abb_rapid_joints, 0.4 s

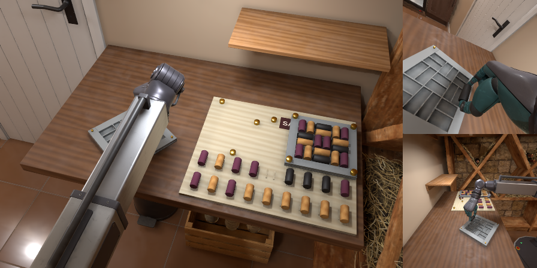R joints 16 93 244 32 -73 -59, 821 -120 925, 0 1 -100, 78 63 1, 21, tips 15 15 122, 15 69 123, 7 33 70, -8 29 65, -17 31 57. Torso joints 584. Base. Camera 42 -300 1725, 66 1 -75, 1 -100 0
MoveAbsJ [16.4,93.2,244.3,32.0,-72.9,-59.5], vmax, fine, tool0;
g_MoveTo 20.7;
Set_thumb [14.8,15.2,122.1];
Set_index [15.1,69.4,123.0];
Set_middle [6.8,32.5,69.7];
Set_ring [-8.0,28.6,64.7];
Set_little [-17.1,31.0,56.7];
Set_torso [584.0];
Set_base [0.0,0.0,0.0];

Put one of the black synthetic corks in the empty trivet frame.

MoveAbsJ [16.4,91.1,242.9,32.2,-70.8,-60.2], vmax, fine, tool0;
g_MoveTo 5.1;
Set_thumb [15.8,28.9,120.0];
Set_index [16.5,57.3,121.1];
Set_middle [6.8,32.6,69.6];
Set_ring [-8.1,28.6,63.2];
Set_little [-16.7,31.1,57.4];
Set_base [-0.1,0.0,0.0];
